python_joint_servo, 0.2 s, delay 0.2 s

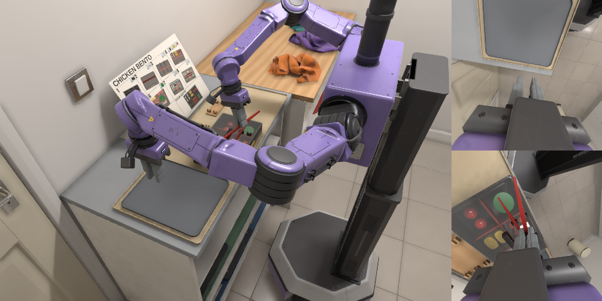R joints 114 2 67 85 111 86 -30, 395 92 124, -30 9 -95, -91 28 31, 7. L joints 153 71 33 90 -34 -115 -42, 476 482 215, 0 0 -100, -100 1 0, 18. Torso joints 739. Base. Camera 34 916 850, 34 -64 -69, -90 -43 -4
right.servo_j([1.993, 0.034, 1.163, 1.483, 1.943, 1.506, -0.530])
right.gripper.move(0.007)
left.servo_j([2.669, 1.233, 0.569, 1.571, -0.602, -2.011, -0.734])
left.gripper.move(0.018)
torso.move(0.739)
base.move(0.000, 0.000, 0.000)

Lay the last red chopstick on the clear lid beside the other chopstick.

right.servo_j([1.965, -0.067, 1.180, 1.413, 1.919, 1.614, -0.810])
right.gripper.move(0.000)
left.servo_j([2.670, 1.233, 0.569, 1.572, -0.601, -2.012, -0.733])
